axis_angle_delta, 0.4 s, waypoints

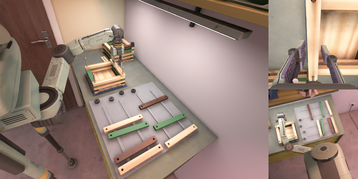R 699 317 136, 0 0 -100, -100 0 0, 37. Base. Camera 357 -448 674, 41 59 -69, 87 -49 10

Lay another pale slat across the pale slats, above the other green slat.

position: -0.8 -3.4 7.4; rotation: -0.01 -0.02 -1.00 4.7
base: 0.0 0.0 0.0
